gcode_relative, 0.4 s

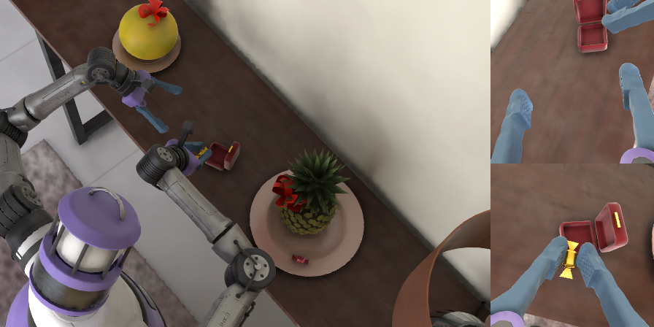R 497 172 970, 69 6 -72, 9 -100 -1, 13. L 503 307 990, 44 -65 -62, -83 -56 0, 100. Camera 9 -410 2609, 31 27 -91, 75 -66 6

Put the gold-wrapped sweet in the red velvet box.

T1 G91 G1 X22.7 Y-0.1 Z-10.4 A-0.5 B-0.5 C-4.9 S9.3
T2 G91 G1 X0.0 Y0.1 Z0.0
